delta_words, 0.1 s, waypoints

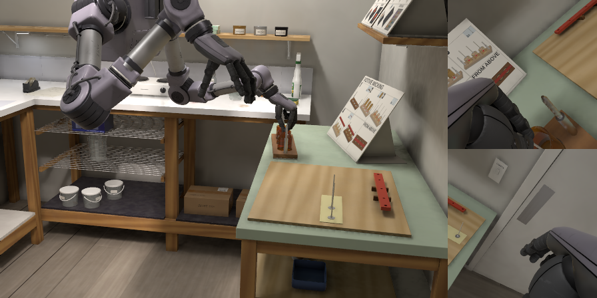R 10 208 1149, 0 100 0, 94 0 -34, 96, tips 15 -12 123, 26 105 124, 5 106 125, -16 106 122, -40 102 103. L 246 469 1894, 5 100 1, -97 5 24, 0, tips 15 -41 124, 21 -49 125, 5 -50 125, -11 -41 64, -27 -38 58. Base. Camera 571, 1 28 96, 100 -2 0

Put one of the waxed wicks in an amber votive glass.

R right 0 L down 2t500499500i500501500m500501500r500500500l500500501 B500500500
